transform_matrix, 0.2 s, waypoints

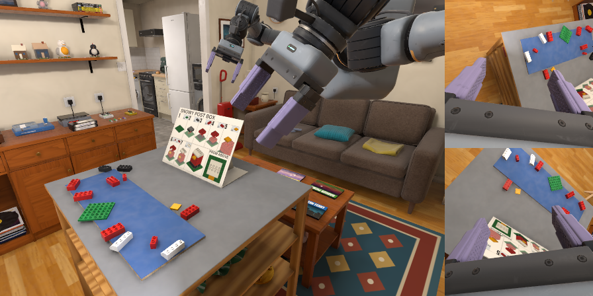R 426 -63 463, 30 55 -78, 92 5 39, 94. L 325 531 451, 60 -3 -80, 38 -87 32, 94. Base. Camera 341 902 551, 8 -92 -38, -100 -8 -2
right matrix: -0.256 0.918 0.304 0.426 0.834 0.051 0.550 -0.063 0.489 0.394 -0.778 0.463; gripper: 0.094
left matrix: 0.706 0.383 0.596 0.325 0.497 -0.867 -0.031 0.531 0.505 0.319 -0.802 0.451; gripper: 0.094
base: 0.000 0.000 0.000

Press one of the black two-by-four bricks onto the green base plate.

right matrix: -0.256 0.917 0.305 0.426 0.833 0.050 0.550 -0.063 0.489 0.395 -0.777 0.463
left matrix: 0.707 0.384 0.594 0.325 0.497 -0.867 -0.031 0.531 0.503 0.317 -0.804 0.451
base: 0.062 -0.001 0.121
